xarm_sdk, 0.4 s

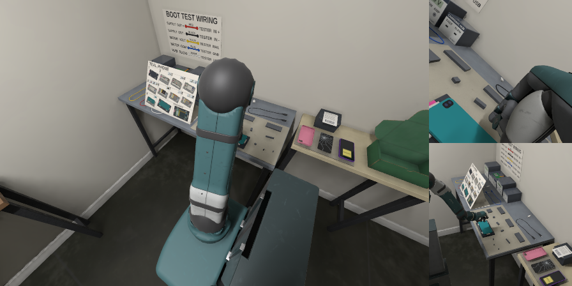R 191 -471 942, 13 -36 -92, 16 -91 38, 0, tips 21 44 80, 17 47 124, 6 44 74. Base. Head -59 50. Camera -21 106 1540, 33 -55 -77, -86 -51 0
arm.set_servo_cartesian([190.6, -471.4, 942.3, 157.6, -3.5, 11.4])
arm.set_gripper_position(0)
arm.move_thumb(21.3, 44.2, 80.1)
arm.move_index(17.3, 47.1, 124.2)
arm.move_middle(6.0, 44.0, 74.4)
base.move(0.0, 0.0, 0.0)
head.move(-59.3, 50.1)

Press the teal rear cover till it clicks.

arm.set_servo_cartesian([185.9, -453.4, 1004.3, 153.2, -0.2, 13.4])
arm.move_thumb(21.2, 44.8, 80.2)
arm.move_index(17.3, 46.1, 124.2)
arm.move_middle(5.9, 43.6, 75.1)
base.move(0.2, 0.0, 0.0)
head.move(-59.2, 50.1)
